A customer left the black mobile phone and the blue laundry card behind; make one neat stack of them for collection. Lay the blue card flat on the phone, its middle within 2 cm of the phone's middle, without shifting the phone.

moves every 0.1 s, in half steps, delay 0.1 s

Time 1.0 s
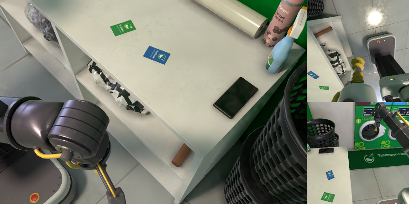C561 R476640289500600500429500430040e454601295

hold
R503502512
R509506533
R516512557
R520516574
R523518586
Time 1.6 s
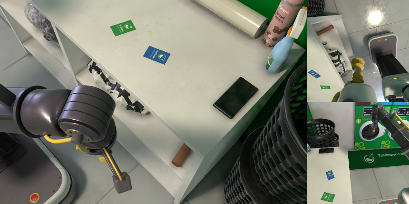C561 R478641297500600500429500430040e455603301

R525520594
R526524600
R526526600
R526528598
R526528598
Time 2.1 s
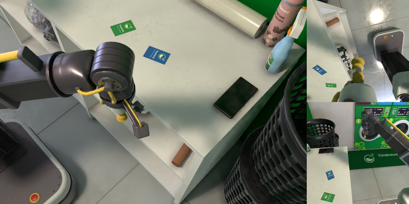C561 R485648322500600499429500430040e461608322

R526528598
R526530598
R526534598
R525534596
R525536596
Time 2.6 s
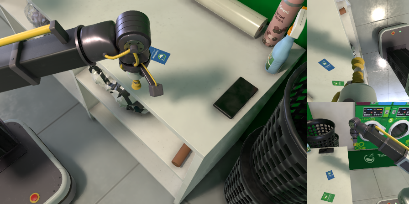C561 R492656349500600499429500430040e468614345

R525536596
R527538594
R525540594
R525542594
R525544592
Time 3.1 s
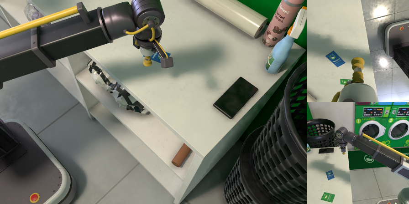C561 R499666374500600500429500430040e475623367

R525548590
R523552588
R523556586
R521560584
R518562574
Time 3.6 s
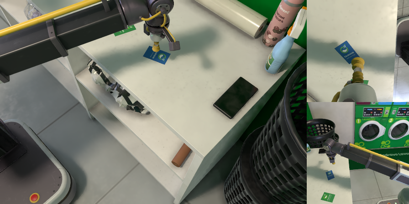C561 R506680398500600500429500429040e482634388

R515562559
R511556537
R504544520
R501530508
hold
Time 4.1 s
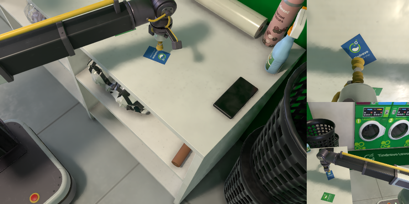C561 R509694409500600500429500430040e485647400

R500502500
hold
hold
R496506500
R488518503
R486528505
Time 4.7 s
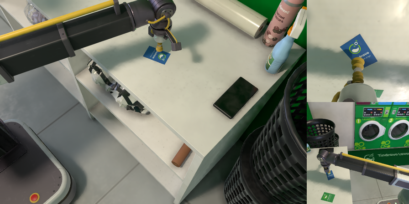C561 R508696410500600500429500430040e485649400

R490534503
R496530502
R498524500
R500520500
R500516500
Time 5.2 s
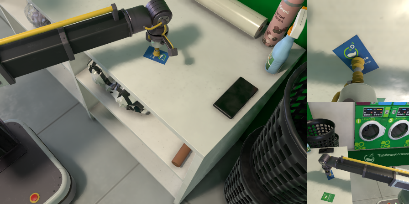C561 R506704410500600500429500430040e483656401

R500512500
R500508500
hold
hold
R500502500500500500460
hold
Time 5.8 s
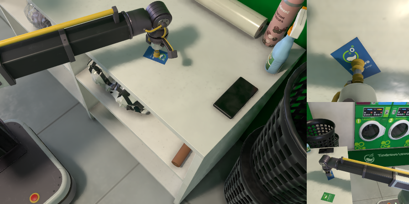C561 R506706410500600500429500430040e483658401

hold
hold
hold
hold
hold
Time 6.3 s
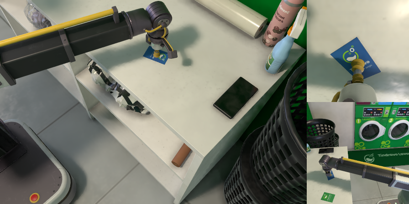C561 R506706410500600500429500430000e483658401

R500492498500494500500
R502476498500486500500
R511458493500476500500
R525448482500468500500
R547450468500466500500
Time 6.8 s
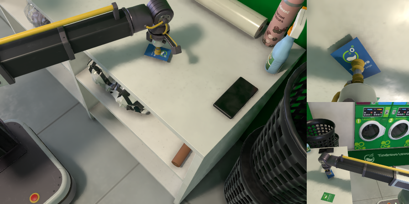C561 R508700409500600500439500421000e484654400

R566458455500464500500
R578472448500464500500
R583480444500464500500
R585484442500464500500
R583488444500464500500
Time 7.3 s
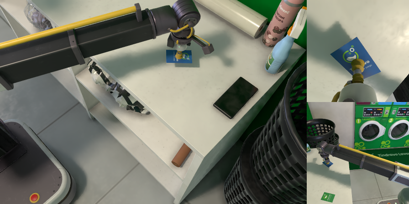C561 R526691396500600500468500405000e501646390

R583492442498464500500
R583494442498464500500
R585496442500464500500
R585498442500464500500
R585502442500464498500
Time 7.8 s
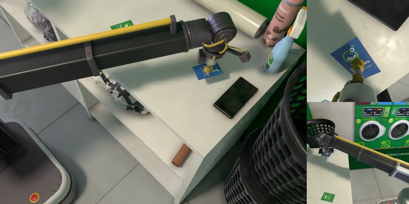C561 R549689381499600500501500400000e522643377

R583506442500464498500
R578510448500464500500
R568516455500464500500
R549522468500468500500
R528528480500474500500
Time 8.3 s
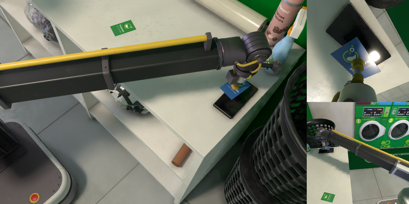C561 R569692367500600500533500406000e543645365

R511524491500484498500
R502512498500492498500
hold
hold
R500514500
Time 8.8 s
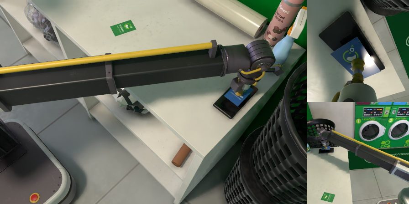C561 R571696366500600500543500410000e546649362

R500526500
R500528500
R500522500
R500516500
R500512500
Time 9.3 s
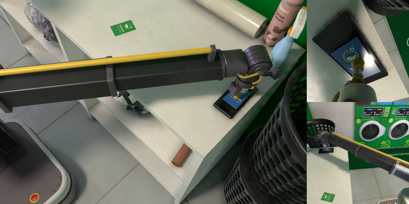C561 R571702366500600500543500410000e546654362

R500508500
hold
R500504500
hold
hold
R500504500500500502530
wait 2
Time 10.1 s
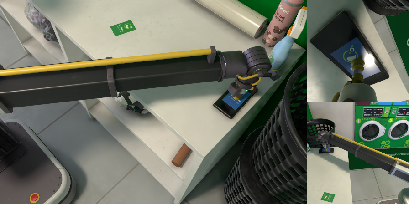C561 R571703366500600500543500410000e547655362

hold
hold
hold
R500494500
R500482500
R500462500
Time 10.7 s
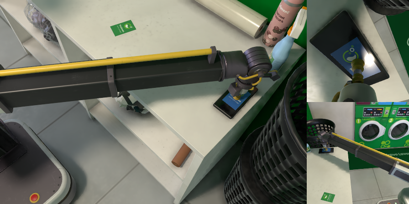C561 R571702366500600500543500410040e547655362

R500438500
R500418500
R500410500
R500416500
R500432498
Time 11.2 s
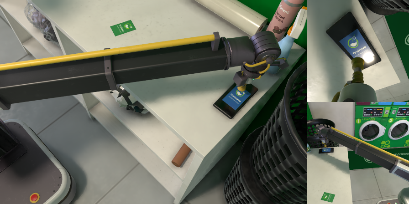C561 R571686366500600500543500410040e547640362

R500454498
hold
hold
hold
hold
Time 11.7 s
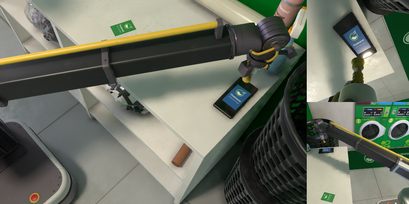C561 R571676365500600500543500410040e547631362

hold
hold
hold
hold
hold
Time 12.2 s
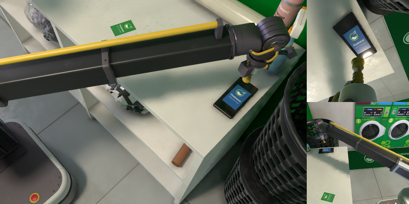C561 R571676365500600500543500410040e547631362

hold
hold
hold
hold
hold
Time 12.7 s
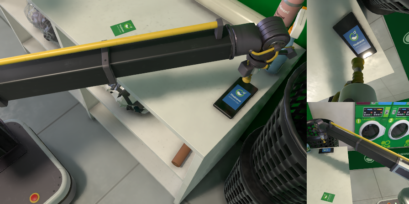C561 R571676365500600500543500410040e547631362

done
